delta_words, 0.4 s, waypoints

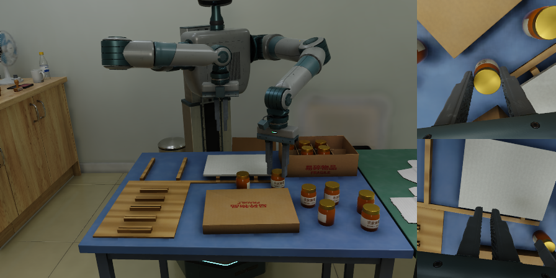R 27 417 1251, -1 100 0, 100 1 -7, 14. L 207 542 1113, 0 100 0, -83 0 56, 42. Base. Camera 603, -2 35 94, 100 5 0

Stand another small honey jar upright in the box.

R right 1 tipaway 0 L right 2 up 73 away 2 tipaway 0 close 12 B499500500
